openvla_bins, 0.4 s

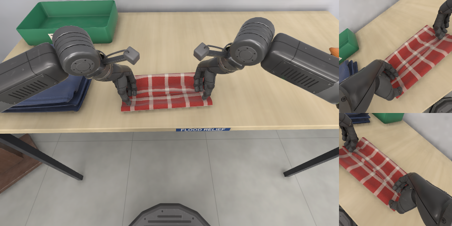R 104 -68 539, -11 74 66, -29 -66 69, 30, tips 15 24 124, 21 69 125, 4 69 125, -12 69 122, -27 72 110. L -124 -52 529, 15 72 68, -12 69 -71, 30, tips 15 -24 124, 21 -69 125, 4 -69 125, -13 -70 122, -28 -72 109. Base. Head 0 46. Camera 443, 0 -56 -83

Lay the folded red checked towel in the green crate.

130 139 116 128 128 128 79 128 128 128 128 128 128 128 128 128 128 128 128 128 128 128 129 139 116 128 128 128 80 128 128 128 128 128 128 128 128 128 128 128 128 128 128 128 128 128 128 128 128
